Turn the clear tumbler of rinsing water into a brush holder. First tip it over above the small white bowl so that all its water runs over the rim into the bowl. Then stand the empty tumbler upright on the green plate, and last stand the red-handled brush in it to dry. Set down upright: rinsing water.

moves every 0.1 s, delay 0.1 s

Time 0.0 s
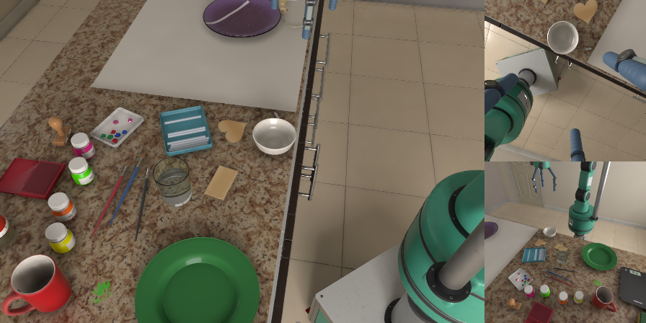C550 R530616452500600500416500554128e639526387

hold
R496503497501499501500
R490507494502498503500
R481515487503495506500
R472522481504493509500
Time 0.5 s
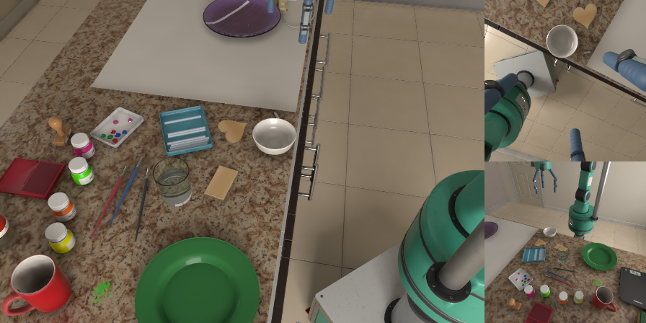C550 R526619449496600502414495551128e640526387

R465528476505492511500
R461530474506492512500
R460532473506491513500
R459531473505491514500
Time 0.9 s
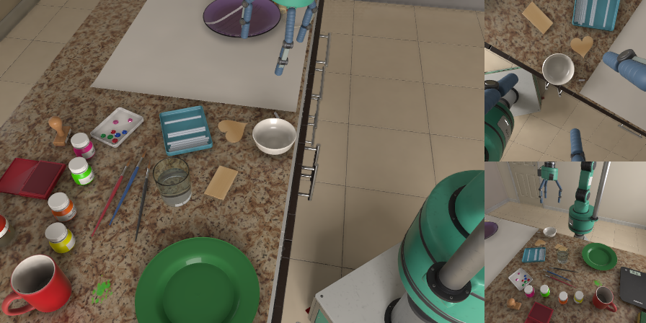C550 R510632439480597509411478539128e640527386

R459531473504491515500
R459532473504492515500
R460531473504493514500
R460531473504493515500
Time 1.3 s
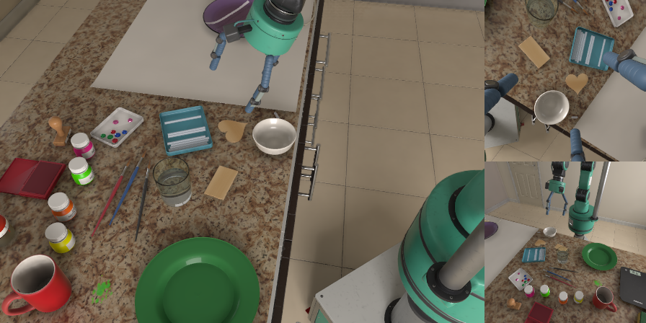C550 R493645427460591512413458527128e636528387

R459531472503492515500
R460532472503492515500
R459531472503493515500
R460531472502494515500
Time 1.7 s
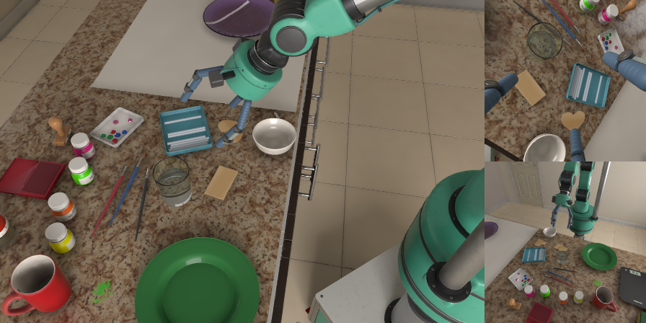C550 R475658416442581512421441515128e625531388

R462531474502494514500
R464531476502495513500
R469530481501496510500
R474527487501498507500
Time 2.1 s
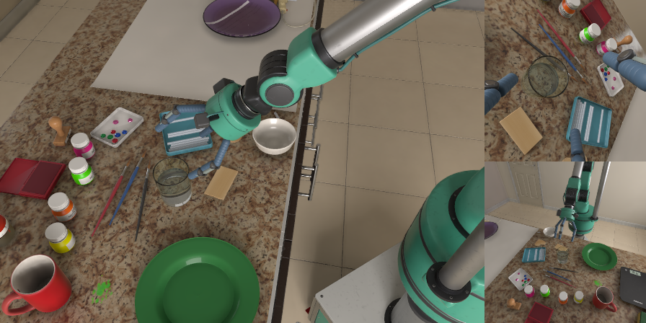C550 R461671407429570509431428508128e609536388

R479525493
R484525497500499502500
R488520499
R492514500
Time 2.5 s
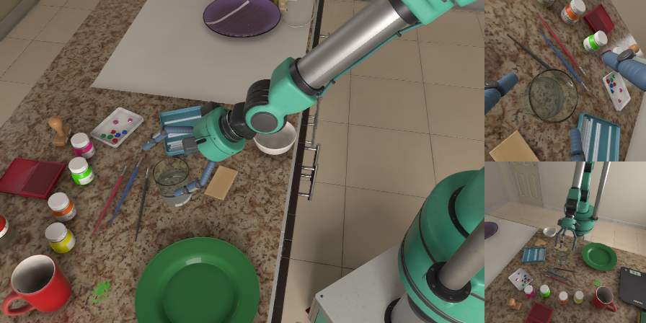C550 R453681405426567508433426507128e598541389

R496508500
hold
hold
R500499500
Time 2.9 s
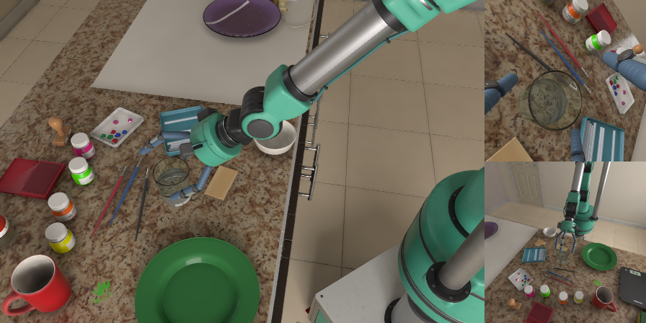C550 R452683405426567508434426507128e595542389

hold
R499502500
R498506500
R497512501
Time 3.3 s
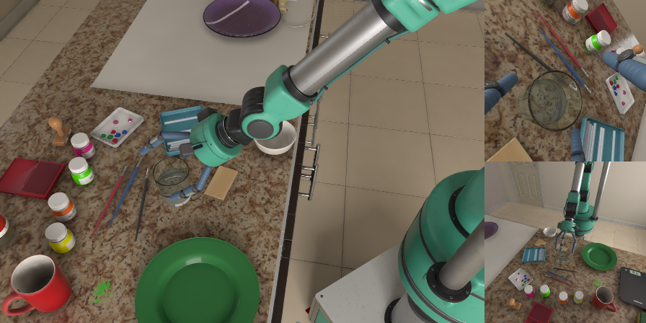C550 R452685405426567508434426507128e594543390

R495518501
R495520501
R496520501
R499515501
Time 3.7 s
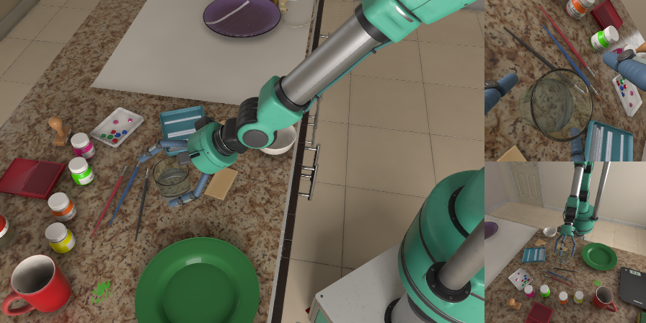C550 R449693406426567508433426507128e588547390

R500510500
R499505500
hold
R500499500
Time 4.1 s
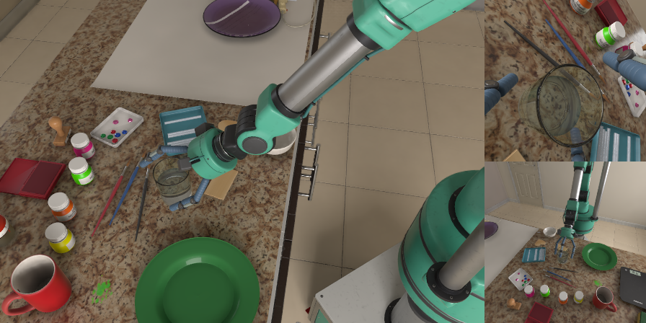C550 R449696406426567508434426507128e585548391

R501499500500500500460
R501499500500500500460
R500500500500500500460
hold
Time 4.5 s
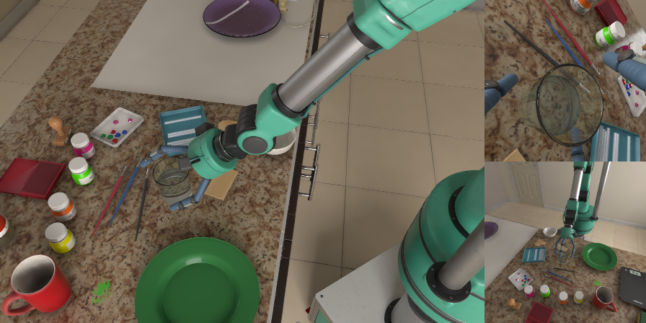C550 R449696406426567508434426507124e586548391

R500499500500500500460
R500499500500500500470
hold
hold
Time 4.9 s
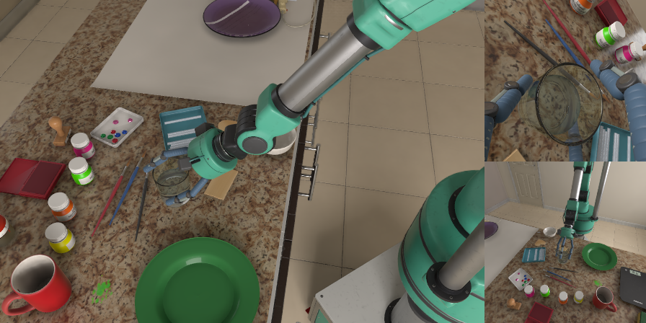C550 R449696406426567508434426507094e586548391

hold
hold
hold
hold
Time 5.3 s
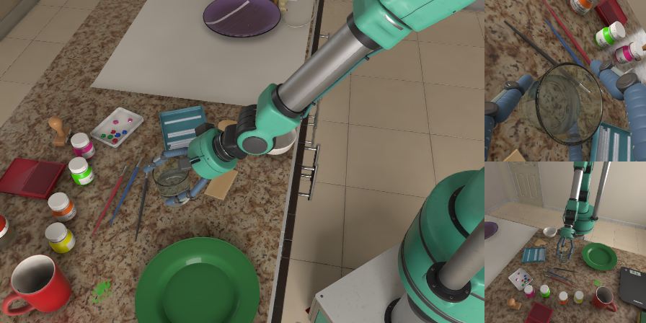C550 R449696406426567508434426507093e586548391

hold
hold
hold
hold
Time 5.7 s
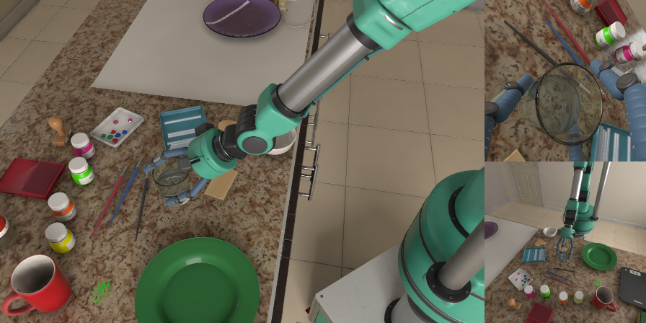C550 R449696406426567508434426507093e586548391

hold
hold
hold
hold
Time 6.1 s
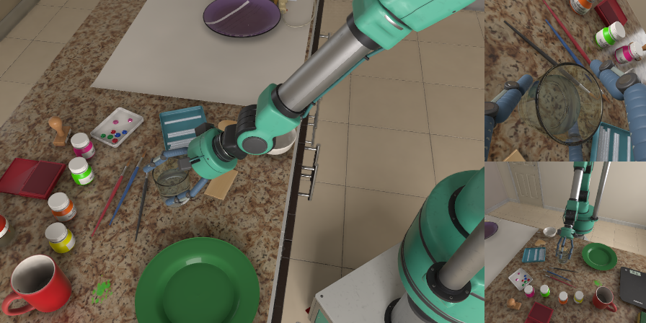C550 R449696406426567508434426507093e586548391

hold
hold
hold
hold
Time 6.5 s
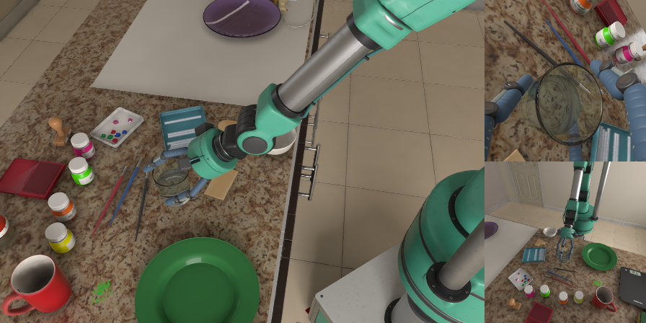C550 R449696406426567508434426507093e586548391

hold
hold
hold
hold
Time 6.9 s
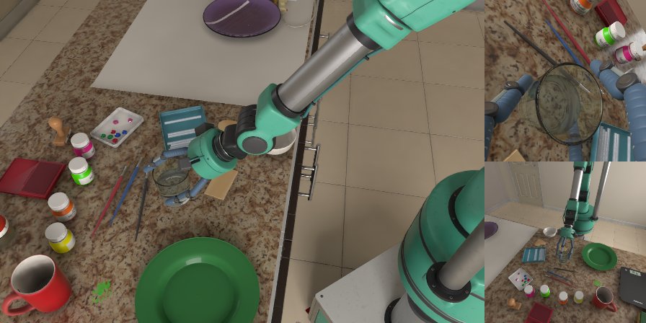C550 R449696406426567508434426507093e586548391

hold
hold
hold
hold
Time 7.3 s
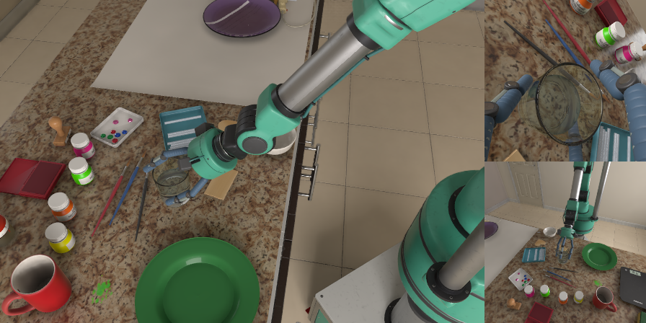C550 R449696406426567508434426507093e586548391

hold
hold
hold
hold
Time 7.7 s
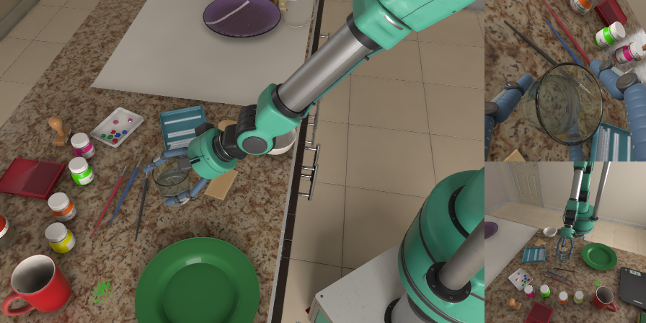C550 R449696406426567508434426507093e586548391

hold
hold
hold
hold
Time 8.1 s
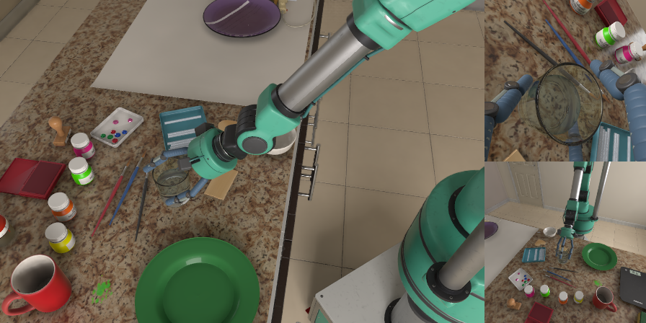C550 R449696406426567508434426507093e586548391

hold
hold
hold
hold
